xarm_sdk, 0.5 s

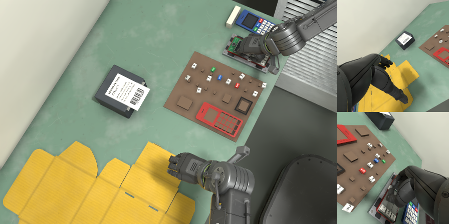R 505 -224 848, -6 -5 -100, 100 5 -7, 1, tips 15 29 90, 15 48 91, 5 37 58, -8 35 51, -18 34 46. L 484 176 1011, 0 0 -100, -100 0 0, 81, tips 13 10 103, 18 -89 104, 3 -90 105, -11 -90 102, -24 -88 86. Camera 378 309 2010, 22 -22 -95, -88 -47 -9
right.set_servo_cartesian([505.4, -224.1, 848.4, -176.2, 2.4, 93.2])
right.set_gripper_position(8)
right.move_thumb(14.9, 29.2, 90.4)
right.move_index(15.4, 48.1, 91.3)
right.move_middle(5.2, 36.9, 57.8)
right.move_ring(-8.3, 34.9, 51.2)
right.move_little(-18.2, 33.9, 46.3)
left.set_servo_cartesian([484.0, 175.9, 1011.4, 179.8, 0.0, -90.0])
left.set_gripper_position(850)
left.move_thumb(12.7, 10.4, 103.3)
left.move_index(17.7, -89.1, 104.2)
left.move_middle(3.3, -89.6, 105.2)
left.move_ring(-10.5, -90.1, 102.1)
left.move_little(-23.7, -87.9, 85.7)

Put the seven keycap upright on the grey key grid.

right.set_servo_cartesian([478.4, -242.7, 826.7, -174.5, 3.2, 91.2])
right.set_gripper_position(0)
right.move_thumb(14.3, 32.0, 89.3)
right.move_index(15.4, 46.7, 90.2)
right.move_middle(5.1, 36.9, 57.7)
right.move_ring(-8.3, 35.0, 51.0)
right.move_little(-17.9, 33.9, 46.8)
left.set_servo_cartesian([484.1, 175.9, 1011.4, 179.8, 0.0, -89.9])
